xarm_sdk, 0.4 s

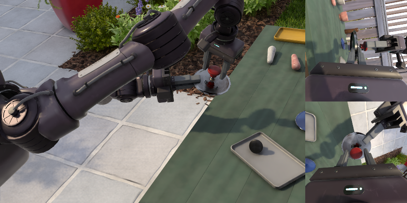R 604 -380 987, 10 29 -95, 13 95 30, 46. L 589 -328 949, 46 -89 2, -22 -9 97, 8. Camera -381 -838 1662, 67 47 -57, 49 -86 -13
right.set_servo_cartesian([604.4, -380.1, 987.0, 162.6, 3.4, 171.0])
right.set_gripper_position(355)
left.set_servo_cartesian([589.3, -328.4, 949.2, 88.9, -13.5, 27.8])
left.set_gripper_position(59)

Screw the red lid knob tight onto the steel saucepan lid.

right.set_servo_cartesian([605.2, -380.0, 986.7, 172.4, 16.0, 223.6])
left.set_servo_cartesian([589.6, -328.5, 949.2, 88.8, -13.5, 27.8])
left.set_gripper_position(0)
